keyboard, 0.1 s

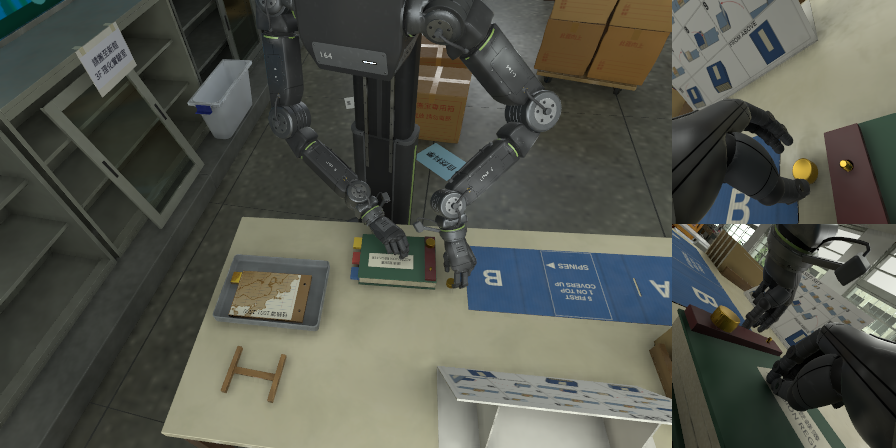R 105 893 635, 30 86 -41, 51 -51 -69, 0, tips 14 40 102, 21 44 105, 5 42 104, -8 35 51, -18 34 46. L 226 898 560, 0 100 0, -29 0 96, 36, tips 13 -15 105, 19 -64 105, 5 -64 105, -8 -34 56, -18 -33 50. Base. Camera 1720, -6 76 64, 100 8 0

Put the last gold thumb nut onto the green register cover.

-
